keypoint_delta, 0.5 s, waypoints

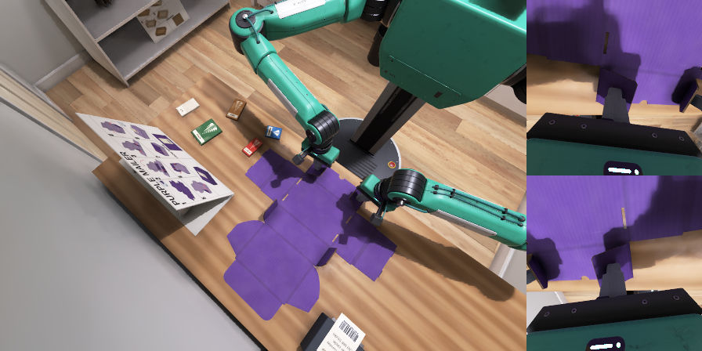R 185 760 321, 14 98 -13, -74 19 64, 0. L 317 759 206, -14 98 14, -75 -20 64, 0. Base. Camera 1628, -1 94 35, 100 1 0

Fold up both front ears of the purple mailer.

R512505489489504509482502516 L488505510514505488514502488 B500500500
